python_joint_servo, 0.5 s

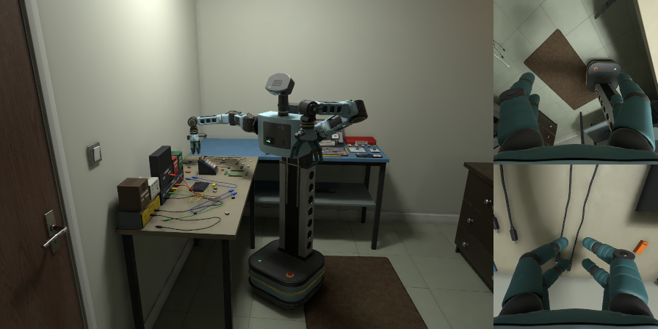R joints 95 124 -97 75 89 -89 -87, 125 -724 899, -3 4 -100, 78 63 1, 19, tips 19 -18 132, 19 17 131, -19 17 131, -19 -18 131. L joints -6 121 22 102 124 -96 111, 410 366 1135, 0 0 -100, -1 -100 0, 112, tips 19 66 131, 19 -66 131, -19 -66 131, -19 66 131. Torso joints 670. Base. Camera 1713 1153 1600, -71 -63 -31, -66 75 -1
right.servo_j([1.653, 2.162, -1.689, 1.315, 1.549, -1.551, -1.524])
right.gripper.move(0.019)
right.move_thumb(0.019, -0.018, 0.132)
right.move_index(0.019, 0.017, 0.131)
right.move_middle(-0.019, 0.017, 0.131)
right.move_ring(-0.019, -0.018, 0.131)
left.servo_j([-0.098, 2.109, 0.381, 1.782, 2.156, -1.673, 1.939])
left.gripper.move(0.112)
left.move_thumb(0.019, 0.066, 0.131)
left.move_index(0.019, -0.066, 0.131)
left.move_middle(-0.019, -0.066, 0.131)
left.move_ring(-0.019, 0.066, 0.131)
torso.move(0.670)
base.move(0.000, 0.000, 0.000)

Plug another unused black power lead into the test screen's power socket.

right.servo_j([1.737, 1.993, -1.885, 0.916, 1.622, -1.408, -1.525])
right.move_index(0.019, 0.018, 0.131)
right.move_middle(-0.019, 0.018, 0.131)
right.move_ring(-0.019, -0.017, 0.132)
left.servo_j([-0.096, 2.107, 0.379, 1.782, 2.154, -1.674, 1.939])
